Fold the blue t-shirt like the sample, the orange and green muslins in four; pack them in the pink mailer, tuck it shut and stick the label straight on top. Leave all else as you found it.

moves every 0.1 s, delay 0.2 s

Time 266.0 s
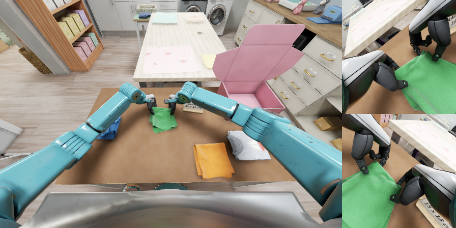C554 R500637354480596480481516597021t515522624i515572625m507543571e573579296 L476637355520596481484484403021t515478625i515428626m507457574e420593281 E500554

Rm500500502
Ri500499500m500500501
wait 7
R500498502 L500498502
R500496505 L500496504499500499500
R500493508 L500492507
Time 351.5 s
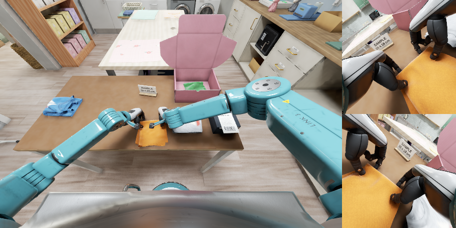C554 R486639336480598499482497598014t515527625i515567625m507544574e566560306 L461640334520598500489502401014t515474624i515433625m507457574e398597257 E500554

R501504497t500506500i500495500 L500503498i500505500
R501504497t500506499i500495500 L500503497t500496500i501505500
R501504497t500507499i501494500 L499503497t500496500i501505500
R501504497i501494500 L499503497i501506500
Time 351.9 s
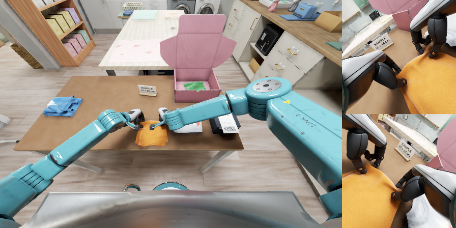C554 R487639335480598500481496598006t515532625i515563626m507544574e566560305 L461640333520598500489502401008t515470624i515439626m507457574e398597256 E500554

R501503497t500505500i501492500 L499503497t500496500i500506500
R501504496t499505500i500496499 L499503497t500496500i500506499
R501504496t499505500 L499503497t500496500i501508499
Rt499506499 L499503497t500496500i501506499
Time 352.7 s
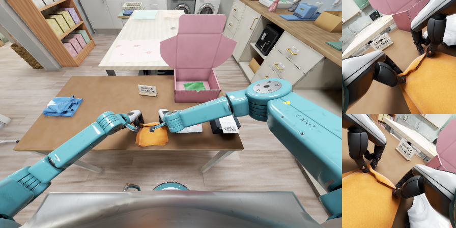C554 R487639333480598500481496598000t516540626i515562627m507544574e567561305 L461639331520598500489503401000t515464625i516445627m507457574e397597255 E500554

Rt501518492i504477492 Lt502482493i504522491
Rm500500497 Lt501481493i504523491m500500497
Rm500500497 Lt501482493m500500497
Rm500500497 Lm500500497
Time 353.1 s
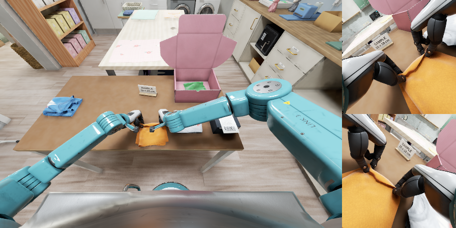C554 R487639333480598500481496598000t517543624i516560627m507544571e567561305 L461640331520598500489502401000t516462625i516447626m507457572e397597254 E500554

Rm500500497 Lm500500497
Rm500500497 Lm500500497
Rm500500497 Lm500500497
Rm500500497 Lm500500497
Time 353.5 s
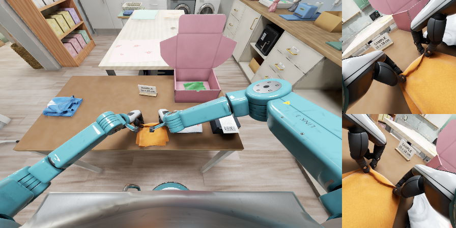C554 R487639333480598501481496598000t517543624i516560626m507544567e567561305 L461640331520598500489503401000t517463625i517448626m507457568e397597254 E500554

R502503499m500500497 L500503499m500500497
R502501499m500501498 L500500499
R501497498500500500500m500501498 L500496498501500500500m500499498
R501492498501500500500 L499490498502501500500
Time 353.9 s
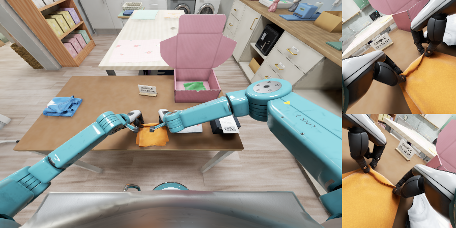C554 R487639333480598500481496598000t517543624i516559626m507544564e567561305 L461639331520598500489502401000t517463625i517448626m507457564e397597254 E500554

R501486498 L499485499502501501500
R501482498502501500500 L500481499502501501500m500499499
R500480497502501500500 L500479499503501500500
R500478497502500500500e502486503 L500478498503501500500
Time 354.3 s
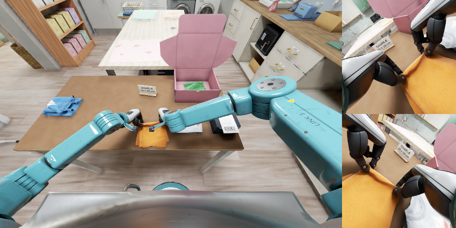C554 R487634332480598502482494598000t516543624i516559626m507545563e569559305 L461634330519598503488505401000t517463625i517448626m507455563e395595254 E500554

R500478497502500500500e501485503 L500478498503501500500
R500479498502500500500e501486503 L500478498502501500500
R500479498502501500500 L500479498502501500500
R500480498502501500500 L500481498502500500500
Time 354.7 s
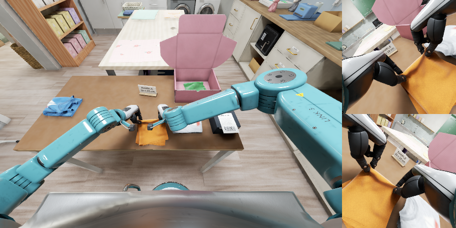C554 R487625331480598506482491598000t516543624i516559626m507545563e570553307 L461624330520598506486509401000t517463625i517448626m507455563e393593255 E500554

R500483498502500500500 L500483499502500500500
R500487498 L500487499
R500491499501500499500 L500491499501501500500
hold
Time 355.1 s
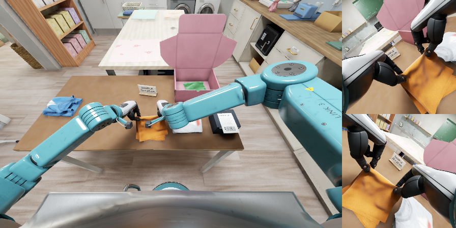C554 R487617330480598508483488598000t517543624i516559626m507545563e570549307 L461617329520598509486512402000t517463625i517448626m507455563e392592256 E500554

L500498500
hold
R500500500
hold
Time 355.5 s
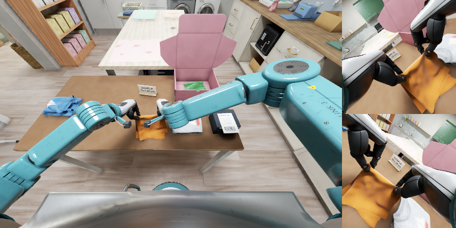C554 R487616330481598509483488598000t516543624i516559626m507545563e570549307 L461616329520598509485512402000t517463625i517448626m507455563e392591257 E500554

hold
hold
L500501500
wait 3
R500495500 L501495501501500500500
R501488500502500501500 L501489501502500500500
R502481501503501501500e503487501 L502481502503500500500
R503476502504501500500 L503475502503500500500
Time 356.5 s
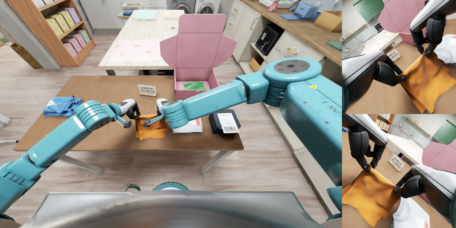C554 R487614330480597510483487598000t516543624i516559626m507545563e571547307 L461614329520597511485514402000t517463625i517448626m507455563e392591257 E500554

R505471504504501500500 L505471504504500500500
R507469505505500500500 L507469506505500500500
R508469507505500500500e509480498 L508469507505500500500
R509471508505500500500e510479498 L509471508505500500500
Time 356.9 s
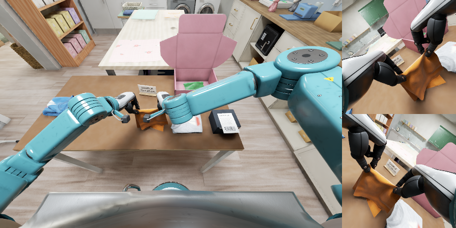C554 R490600332480596517484479597000t516543624i516559626m507545563e573541307 L463600332520596518485521403000t517463625i517448626m507455563e394590262 E500554

R512471510506500500500 L511472511506500500500
R515473512506500500500 L515473513506500500500
R518473515506500500500 L518473515506500500500
R520475516506500500500 L520475516506500500500
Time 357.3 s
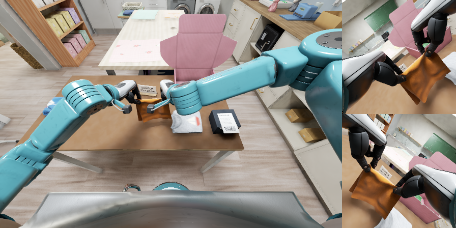C554 R495588337480595525484471594000t516544624i516559626m507545563e579533306 L469588337520595525485529405000t517463625i517448626m507455563e399588271 E500554

R521477516506500500500e521486491 L521477517506500500500
R522481517505500500500 L522480518505500501500
R524484517504500500500 L524484517504500500500
R526487516503501500500 L525487516504500500500
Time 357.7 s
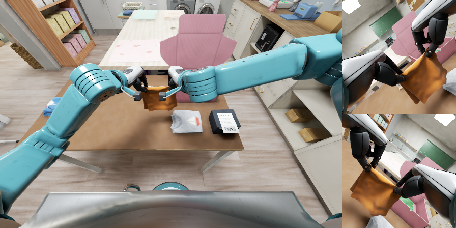C554 R504580344480592533484464592000t516544624i516559626m507545563e588528303 L478579345519593533485536408000t517463625i517448626m507455563e409586282 E500554

R527489515502501500500 L527489516
R527491515502500500500e524495486 L528491515502501500500e523492518
R527493514 L527493514e521492515
R525495512501500500500 L524496512501500500500
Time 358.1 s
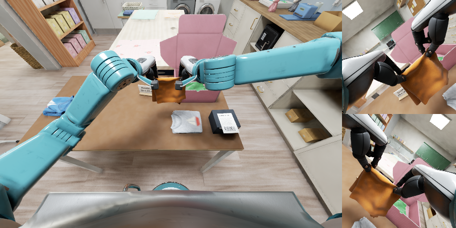C554 R514575350480591535485461591000t516544624i516559626m507545563e599526297 L488575350519592535485538409000t517463625i517448626m507455563e419583290 E500554

R520497509 L519497509
R514499507 L513498506
R507500504 L507500503
R502500501
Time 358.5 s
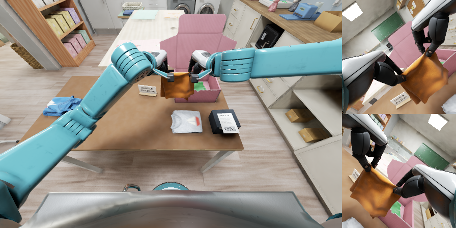C554 R522574354480591536484461591000t516544624i516559626m507545563e605526293 L496574355519591536485539409000t517463625i517448626m507455563e427581294 E500554

L500500500501500500500
hold
hold
hold
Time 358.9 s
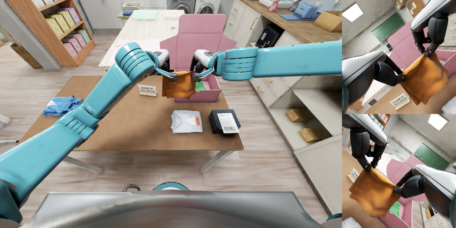C554 R523574355480591536485461591000t516544624i516559626m507545563e606526293 L497574355519591537485540409000t517463625i517448626m507455563e427581294 E500554

B503498500
B510491500
B520481500
B530472500
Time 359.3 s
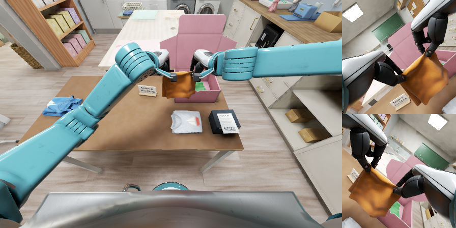C554 R523573355480591536484460591000t516544624i516559626m507545563e605526292 L497574355519591537485540410000t517463625i517448626m507455563e427581293 E500554

B538466500
B542462500
B542462500
B539465500
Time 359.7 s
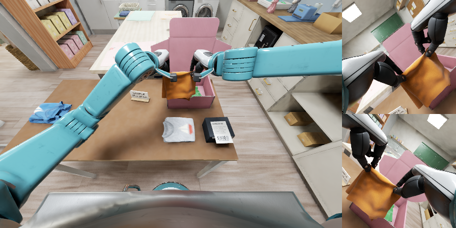C554 R523574355480591536485461591000t516544624i516559626m507545563e603526290 L497574355519591537485540409000t517463625i517448626m507455563e425581291 E500554

B533470500
B524478500
B513488500
hold
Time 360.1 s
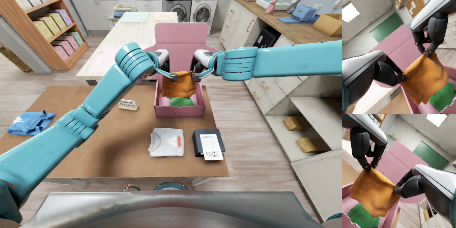C554 R523574354480591536485461591000t516544624i516559626m507545563e605526292 L497574355519591536485539409000t517463625i517448626m507455563e427581293 E500554

hold
hold
hold
hold
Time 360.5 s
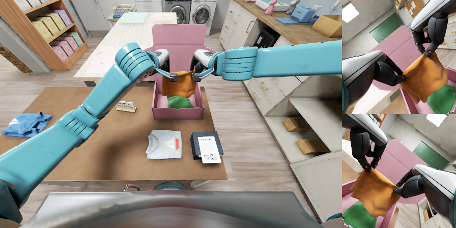C554 R523574355480591536485461591000t516544624i516559626m507545563e606526293 L497574355519591537485540409000t517463625i517448626m507455563e427581294 E500554

hold
hold
hold
hold
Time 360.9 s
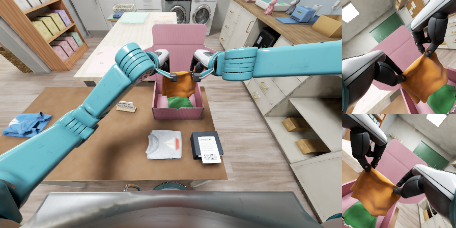C554 R523574355480591536485461591000t516544624i516559626m507545563e606526293 L497574355519591537485540409000t517463625i517448626m507455563e427581294 E500554

hold
hold
hold
hold
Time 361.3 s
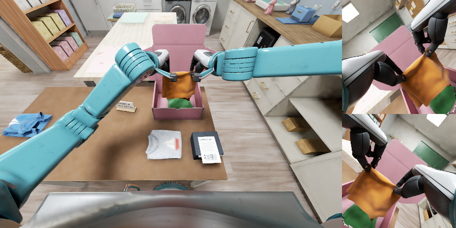C554 R523574355480591536485461591000t516544624i516559626m507545563e606526293 L497574355519591537485540409000t517463625i517448626m507455563e427581294 E500554

hold
hold
hold
hold
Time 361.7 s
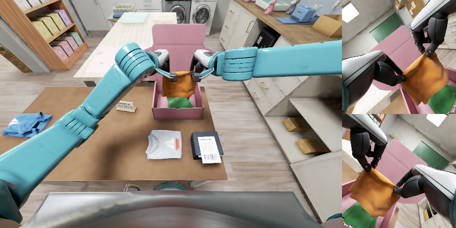C554 R523574355480591536485461591000t516544624i516559626m507545563e606526293 L497574355519591537485540409000t517463625i517448626m507455563e427581294 E500554

hold
hold
hold
hold
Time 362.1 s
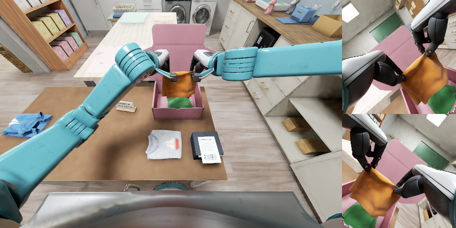C554 R523574355480591536485461591000t516544624i516559626m507545563e606526293 L497574355519591537485540409000t517463625i517448626m507455563e427581294 E500554

hold
hold
hold
hold
